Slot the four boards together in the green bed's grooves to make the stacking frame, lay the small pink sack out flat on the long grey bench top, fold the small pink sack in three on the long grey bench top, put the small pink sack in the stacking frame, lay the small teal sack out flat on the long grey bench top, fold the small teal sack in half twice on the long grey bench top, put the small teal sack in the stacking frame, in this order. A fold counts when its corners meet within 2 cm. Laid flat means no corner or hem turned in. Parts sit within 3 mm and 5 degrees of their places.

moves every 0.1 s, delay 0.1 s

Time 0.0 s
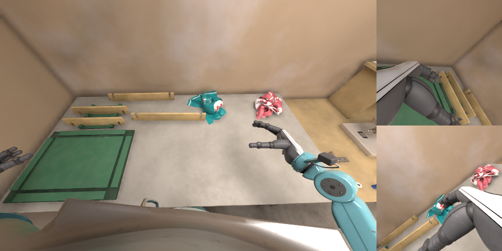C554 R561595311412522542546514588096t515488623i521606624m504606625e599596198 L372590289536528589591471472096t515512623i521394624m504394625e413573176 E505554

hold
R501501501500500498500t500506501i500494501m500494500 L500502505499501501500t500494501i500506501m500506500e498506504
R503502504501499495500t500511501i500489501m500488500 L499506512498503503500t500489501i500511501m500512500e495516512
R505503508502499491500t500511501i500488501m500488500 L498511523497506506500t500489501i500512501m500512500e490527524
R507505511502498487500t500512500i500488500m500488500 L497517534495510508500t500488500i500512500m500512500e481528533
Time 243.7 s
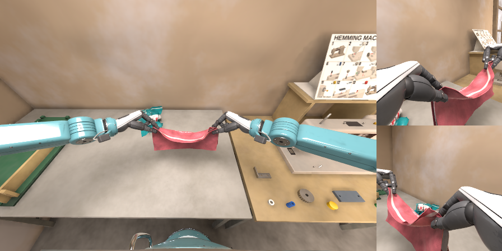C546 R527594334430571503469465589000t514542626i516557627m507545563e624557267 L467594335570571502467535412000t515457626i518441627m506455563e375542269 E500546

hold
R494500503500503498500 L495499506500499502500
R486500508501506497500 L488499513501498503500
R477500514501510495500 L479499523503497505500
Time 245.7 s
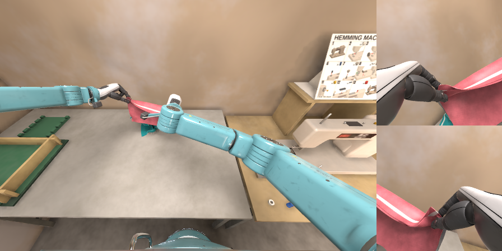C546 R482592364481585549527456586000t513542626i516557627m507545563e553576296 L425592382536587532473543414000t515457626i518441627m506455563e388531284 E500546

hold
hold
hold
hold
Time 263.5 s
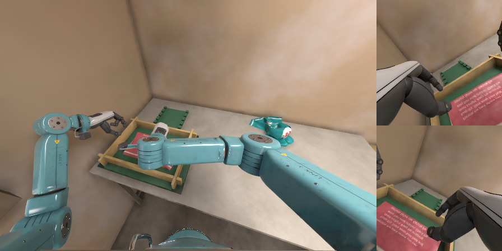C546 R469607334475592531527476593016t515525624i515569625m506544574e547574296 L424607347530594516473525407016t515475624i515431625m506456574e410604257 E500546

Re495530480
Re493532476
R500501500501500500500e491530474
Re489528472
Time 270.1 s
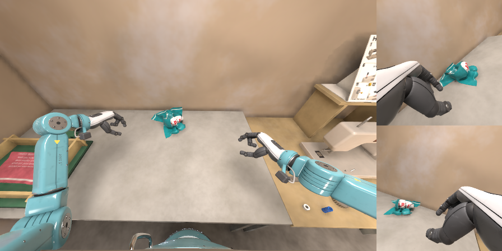C546 R555605323444574536501457590022t515521624i515572625m506544574e632565233 L424607347530594516473525407016t515475624i515431625m506456574e410604257 E500546

hold
hold
L501500500
L504499501502502500500
L508498503504505500500
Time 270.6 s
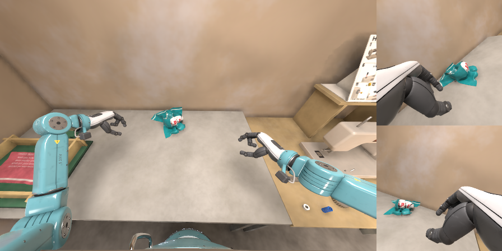C546 R555605323444574536501457590022t515521624i515572625m506544574e632565233 L425607347530594516472525407016t515475624i515431625m506456574e410604257 E500546

L513497505507508500500
L518494507510510499500e501500501
L522493508512512499500e501500501
L526491509515514499500e503500502
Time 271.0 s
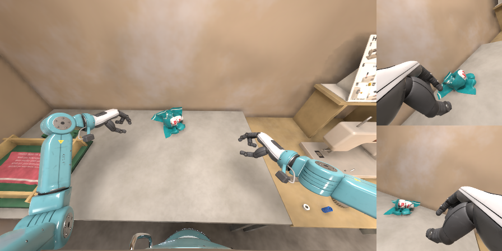C546 R555605323444574536501457590022t515521624i515572625m506544574e632565233 L430605349533592522463533413016t515475624i515431625m506456574e411604257 E500546

L530488510518515498500e504501502
L532486510520514497500e505501502
L533484510522513496500e506502502
L533481511525511495500e506502503
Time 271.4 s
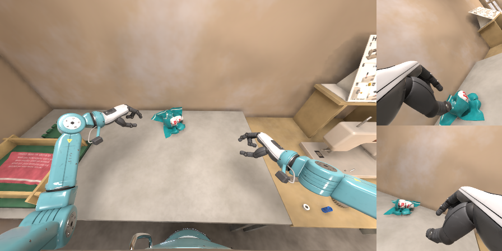C546 R555605323444574536501457590022t515521624i515572625m506544574e632565233 L444599354542582539447557437016t515475624i515431625m506456574e412604259 E500546

L531480512526509494500e507502503
L529478513526505493500e507501504
L525478515525501492500e508501504
L521480516524497492500e508501504
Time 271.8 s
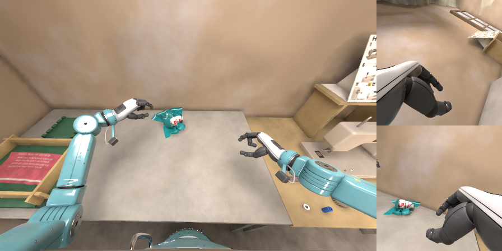C546 R555605323444574536501457590022t515521624i515572625m506544574e632565233 L458589360554559560448579469016t515475624i515431625m506456574e415604260 E500546

L517484518522493493500e508501504
L512489520519488494500e509501504
L507496522514485496500e509501504
L503504524509482498500e509501504
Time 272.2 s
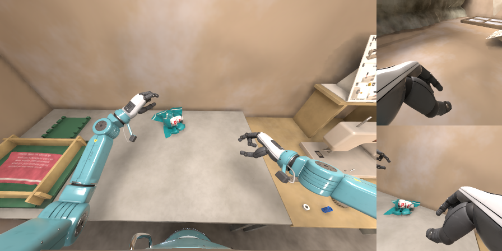C546 R555605323444574536501457590022t515521624i515572625m506544574e632565233 L464583368551535578458590488016t515475624i515431625m506456574e418605262 E500546

L501514524504481500500e509501504
L500524523499480503500e509501504
L500535521494480507500e509501504
L500545518488482510500e509500504
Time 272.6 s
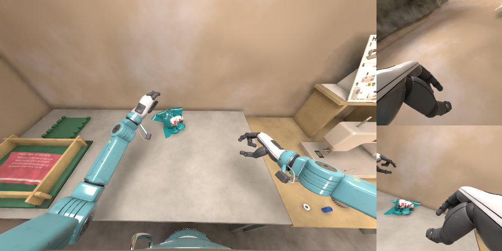C546 R555605323444574536501457590022t515521624i515572625m506544574e632565233 L463589380525530592461590481016t515475624i515431625m506456574e422605264 E500546

L501553514482484511500e508499505
L501558509477487511500e506498507
L502559503472491509500e505497508
L502555497470494504500e503495509
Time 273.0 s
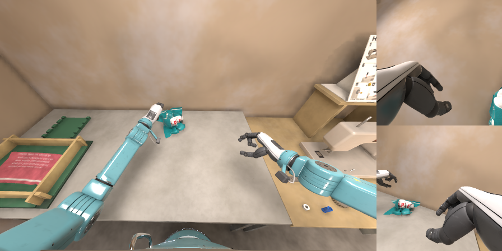C546 R555605323444574536501457590022t515521624i515572625m506544574e632565233 L463610385501553585456577453016t515475624i515431625m506456574e425605266 E500546

L501547492469496498500e501494511
L500537490469496493500e499492512
L501526488471495489500
L501516488472494485500
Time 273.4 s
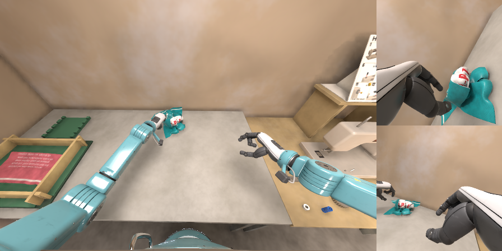C546 R555605323444574536501457590022t515521624i515572625m506544574e632565233 L463633381498587550463545419016t515475624i515431625m506456574e426602270 E500546

L501509488474494483500
L502501489477493483500e495489513
L503497489479493485500e495490511
L504494490482494486500e496491510
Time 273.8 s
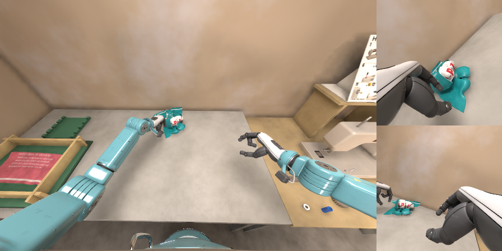C546 R555605323444574536501457590022t515521624i515572625m506544574e632565233 L465636374517597517479520404016t515475624i515431625m506456574e425599275 E500546

L504493492485495488500e497493508
L503493494488496491500e498494506
L502494496492498494500
L501496497495499496500
